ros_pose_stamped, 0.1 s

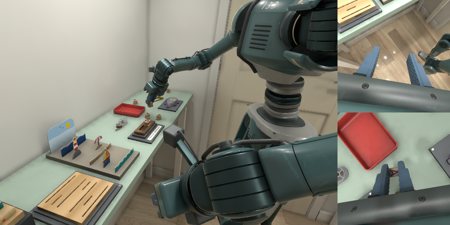R 468 -263 76, 34 -31 -89, -66 -75 1, 17. L 364 379 135, 29 -60 -74, -90 -44 0, 52. Base. Camera 381 667 438, -1 -91 -41, -100 -1 5
right_pose: {position: {x: 0.4685, y: -0.2631, z: 0.0760}, orientation: {x: 0.909, y: -0.345, z: 0.219, w: 0.088}}
right_gripper: {position: 0.0168}
left_pose: {position: {x: 0.3639, y: 0.3785, z: 0.1352}, orientation: {x: 0.793, y: -0.492, z: 0.304, w: 0.192}}
left_gripper: {position: 0.0516}
base: {forward: 0.0000, left: 0.0000, turn_left: 0.000}

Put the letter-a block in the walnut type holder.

right_pose: {position: {x: 0.4697, y: -0.2493, z: 0.0869}, orientation: {x: 0.847, y: -0.474, z: 0.208, w: 0.123}}
right_gripper: {position: 0.0003}
base: {forward: -0.0001, left: -0.0001, turn_left: 0.000}
